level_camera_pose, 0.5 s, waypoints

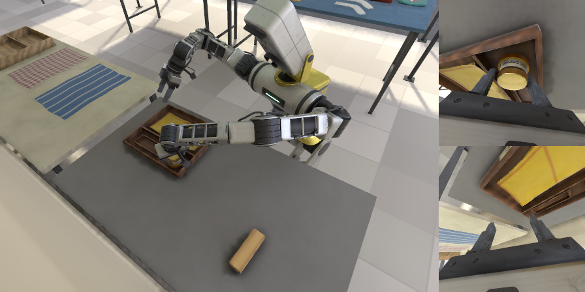R -276 635 843, -52 82 -24, 41 0 -91, 72. L -212 728 578, -17 92 37, -91 0 -42, 68. Base. Camera 771, -3 76 65, 100 4 0
R431659461448582476541500409072 L447682395483592537409500458068 B500500500

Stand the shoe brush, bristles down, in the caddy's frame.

R431659460448582476541500409072 L448675392483591537409500458075
